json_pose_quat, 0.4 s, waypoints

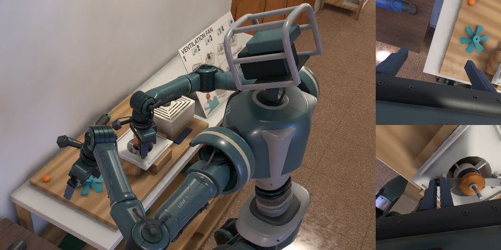R 392 114 98, -1 -2 -100, 89 -45 0, 8. L 367 416 218, 37 6 -93, 19 -98 1, 110. Base. Camera -382 1054 1220, 42 -65 -63, -81 -58 6
{"right": {"position": [0.392, 0.114, 0.098], "rotation": [0.006, 0.850, 0.526, -0.007], "gripper": 0.008}, "left": {"position": [0.367, 0.416, 0.218], "rotation": [0.012, -0.977, -0.095, -0.189], "gripper": 0.110}, "base": [0.000, 0.000, 0.000]}

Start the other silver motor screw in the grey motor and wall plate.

{"right": {"position": [0.391, 0.115, 0.096], "rotation": [0.001, 0.996, 0.091, -0.001], "gripper": 0.007}, "left": {"position": [0.367, 0.417, 0.218], "rotation": [0.011, -0.977, -0.094, -0.193]}}
